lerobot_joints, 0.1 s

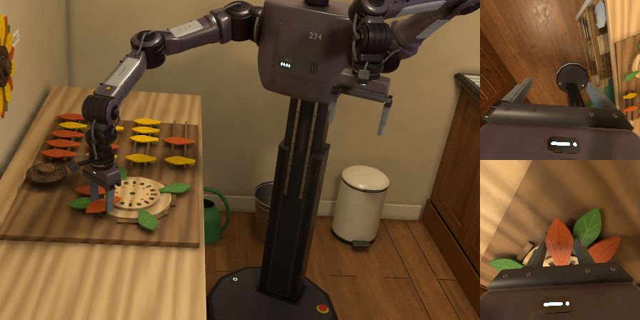R joints 72 43 -90 50 -72 -2 -64, 568 -397 54, 0 0 -100, -33 -94 0, 54. L joints -26 143 43 106 -77 44 144, 454 235 422, 0 0 -100, 0 -100 0, 110. Torso joints 861. Base. Camera 1788 412 980, -84 -29 -46, -37 92 10
{"right_j1.pos": 71.9, "right_j2.pos": 42.8, "right_j3.pos": -89.9, "right_j4.pos": 49.9, "right_j5.pos": -71.9, "right_j6.pos": -2.3, "right_j7.pos": -64.0, "right_grip.pos": 50, "left_j1.pos": -26.3, "left_j2.pos": 143.3, "left_j3.pos": 42.9, "left_j4.pos": 106.2, "left_j5.pos": -76.8, "left_j6.pos": 44.4, "left_j7.pos": 143.8, "left_grip.pos": 100, "t1.pos": 860.7, "forward.pos": 0.0, "left.pos": 0.0, "turn_left.pos": 0.0}

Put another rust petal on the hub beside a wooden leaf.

{"right_j1.pos": 71.9, "right_j2.pos": 42.8, "right_j3.pos": -89.9, "right_j4.pos": 49.8, "right_j5.pos": -72.0, "right_j6.pos": -2.3, "right_j7.pos": -63.9, "right_grip.pos": 63, "left_j1.pos": -26.3, "left_j2.pos": 143.4, "left_j3.pos": 42.9, "left_j4.pos": 106.2, "left_j5.pos": -76.8, "left_j6.pos": 44.4, "left_j7.pos": 143.8, "left_grip.pos": 100, "t1.pos": 860.7, "forward.pos": -0.2, "left.pos": 0.1, "turn_left.pos": 0.0}
